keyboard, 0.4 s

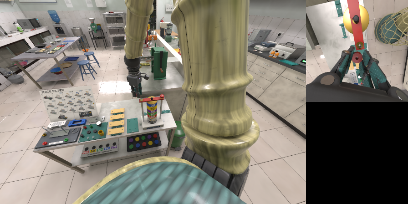R -108 447 548, 1 100 0, -27 0 -96, 25. Base. Head -41 44. Camera 803, 0 69 72, 100 0 0

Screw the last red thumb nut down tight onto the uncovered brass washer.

> d8 f1 s4 x24
